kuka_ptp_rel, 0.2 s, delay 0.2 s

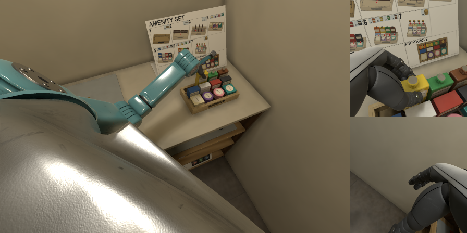R joints -44 -10 17 104 -3 -21 14, 138 -320 732, 0 0 -100, 88 -48 0, 96, tips 15 -12 123, 21 106 124, 4 106 125. L joints 23 17 -9 92 -1 -71 87, 582 299 966, 46 -38 -80, -46 -88 15, 22, tips 17 -29 124, 23 -66 126, 7 -67 125. Torso joints 427. Base. Head 40 58. Camera 86 44 1469, 40 34 -85, 65 -76 0

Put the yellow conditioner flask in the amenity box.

L: PTP_REL {A1 -0.34, A2 -0.14, A3 -0.01, A4 -0.62, A5 -0.24, A6 0.93, A7 0.13}
L: GRIP(7.4)
